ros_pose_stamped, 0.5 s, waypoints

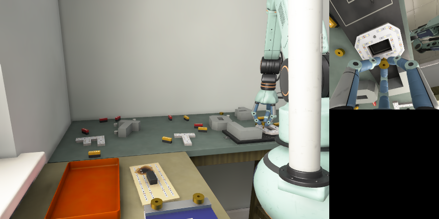R 210 -318 63, 0 0 -100, -12 99 0, 18, tips 0 -17 145, 15 8 146, -15 9 145. Base. Camera -205 687 381, 70 -66 -25, -69 -73 0
pose: {position: {x: 0.2104, y: -0.3181, z: 0.0632}, orientation: {x: -0.062, y: 0.998, z: -0.002, w: 0.000}}
gripper: {position: 0.0183}
thumb: {thumb_x: 0.0000, thumb_y: -0.0171, thumb_z: 0.1455}
index: {index_x: 0.0146, index_y: 0.0083, index_z: 0.1455}
middle: {middle_x: -0.0152, middle_y: 0.0087, middle_z: 0.1455}
base: {forward: 0.0000, left: 0.0000, turn_left: 0.000}

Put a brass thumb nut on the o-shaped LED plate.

pose: {position: {x: 0.2110, y: -0.3174, z: 0.0526}, orientation: {x: -0.061, y: 0.998, z: -0.002, w: 0.000}}
gripper: {position: 0.0037}
thumb: {thumb_x: 0.0000, thumb_y: -0.0045, thumb_z: 0.1388}
index: {index_x: -0.0029, index_y: -0.0016, index_z: 0.1356}
middle: {middle_x: 0.0028, middle_y: -0.0012, middle_z: 0.1355}
base: {forward: 0.0001, left: -0.0002, turn_left: 0.000}
